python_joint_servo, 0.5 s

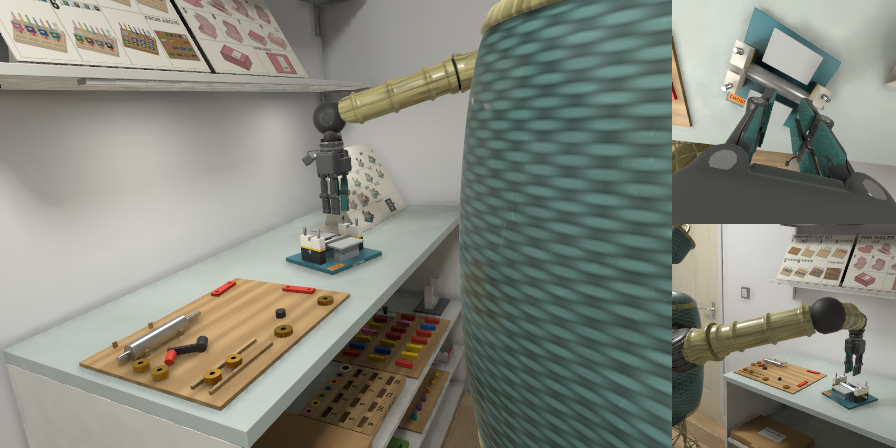R joints 116 41 57 90 -71 -75 25, 829 -264 150, 1 0 -100, 27 -96 0, 30. Torso joints 621. Base. Camera -102 480 395, 76 -60 -24, -63 -77 -7
arm.servo_j([2.019, 0.720, 0.997, 1.569, -1.234, -1.315, 0.440])
arm.gripper.move(0.030)
torso.move(0.621)
base.move(0.000, 0.000, 0.000)

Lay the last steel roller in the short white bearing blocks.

arm.servo_j([1.981, 0.603, 1.057, 1.644, -1.252, -1.293, 0.276])
arm.gripper.move(0.036)
